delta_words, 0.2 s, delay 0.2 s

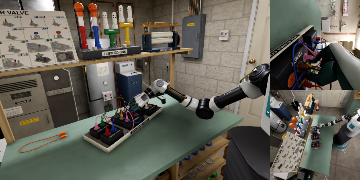R -41 444 883, -68 70 22, -39 -9 -92, 17, tips 15 25 125, 15 69 125, 6 44 74, -10 40 66, -21 40 59. Base. Camera 547, -2 32 95, 100 6 0

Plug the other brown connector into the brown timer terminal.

R right 45 up 49 away 6 cw 5 tipright 3 close 1t500500500i500500500m500500500l500500500 B500500500
